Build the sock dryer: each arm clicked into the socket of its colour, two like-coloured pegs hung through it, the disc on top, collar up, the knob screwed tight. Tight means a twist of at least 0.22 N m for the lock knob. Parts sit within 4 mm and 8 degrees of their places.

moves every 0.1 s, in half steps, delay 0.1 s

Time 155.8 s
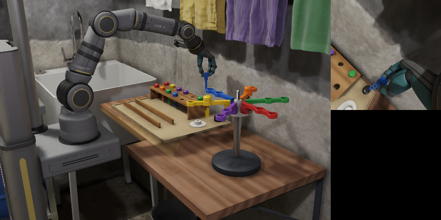C520 R538604633500600500587500549017t512524605i518554606m503553605e445546588

R522454380
R518454379
R512454379
R506454378
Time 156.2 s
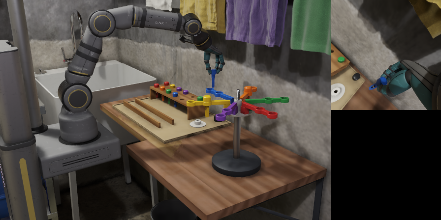C520 R543596612500600500587500549017t512524605i519554606m503553605e445544581

R500454377
R496454378
R492454378
R490454380
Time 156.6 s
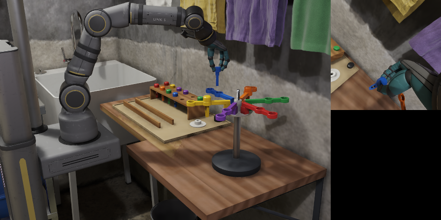C520 R543588590500600500587500549017t512524605i519554606m503553605e444543576

R490454380
R489460386
R491482404
R493506430
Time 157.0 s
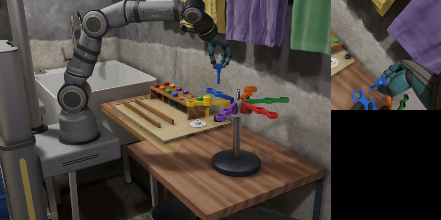C520 R541580569500600500587500549017t512524605i519554606m503553605e444543571

R497514461
R500510484
hold
hold
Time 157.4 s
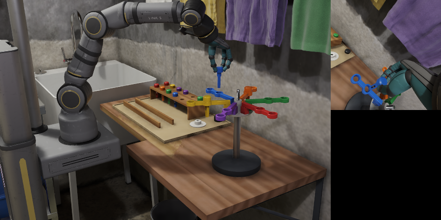C520 R540581560500600500587500549017t512524605i519554606m503553605e446544568

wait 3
R500500502
hold
hold
Rt505522493i498482494m501495498
R502500500
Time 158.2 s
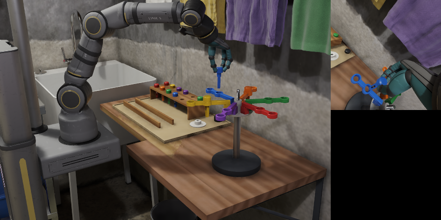C520 R540581560500600500587500549017t512524605i519554606m503553605e445544568

hold
R502504500
R500524500502500500500
R500548500
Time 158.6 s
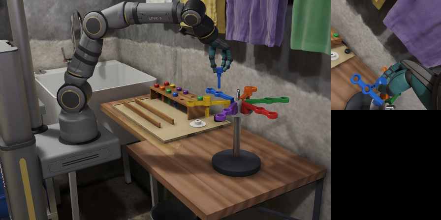C520 R541581560500600500587500549017t514524605i517555606m503553605e446544568

R500566500504500501500
R500572498504500499500
R500564498
R500552498502500500500t502522492i499481493
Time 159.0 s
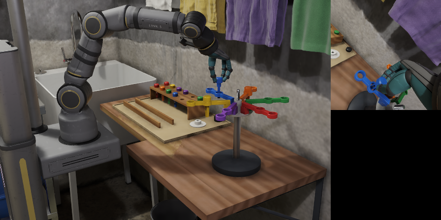C520 R541591560500600502587499549017t514524605i517555606m503553605e445543568

R500530500
hold
hold
hold
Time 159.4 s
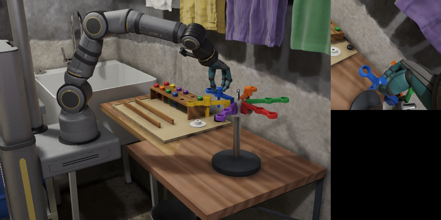C520 R540598560500600503587498549017t514524605i517555606m503553605e446544568

Rt501517495i500486496m500496499
Rt500506499i500495499m500499500
Rt500499500i500501500m500501500
Rt500499500i500501500m500501500
Rt500499500i500502500m500502500
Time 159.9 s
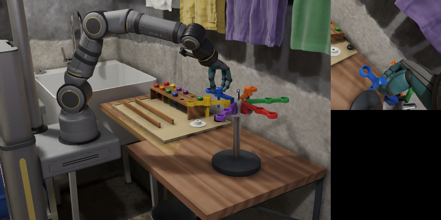C520 R540598560500600503587498549020t514523605i517556607m503553605e446544568

Rt500498500i499502500m500503500
Rt500495499i499506499m500506499
Rt500494499i500507499m500507500
Rt499496499i501504499
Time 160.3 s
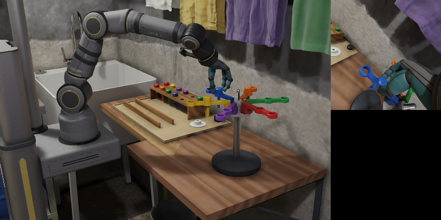C520 R540598560500600503587498549026t514520605i516559606m503557605e446544568

Rt499498500
Ri501499500
hold
R500494502
R499474504
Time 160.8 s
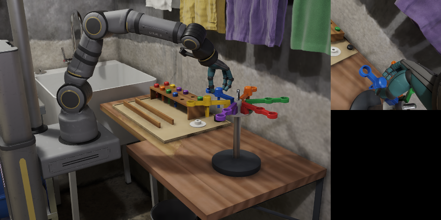C520 R540598560500600503587498549034t513516605i517563606m503562605e446544568

R498456514
R492464547
R482488586
R477510614
